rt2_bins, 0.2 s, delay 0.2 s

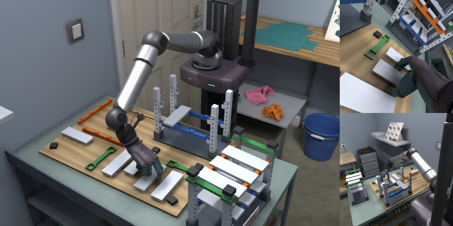R 683 127 36, 1 0 -100, -4 100 0, 60, tips 15 9 124, 24 85 125, 6 85 125, -10 40 66, -21 39 60. Base. Camera 1461 785 969, -68 -49 -55, -57 82 -2

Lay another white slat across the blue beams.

0 128 128 128 128 128 128 96 128 128 128 128 128 128 128 128 128 128 128 128 128 128 128 128 128 128
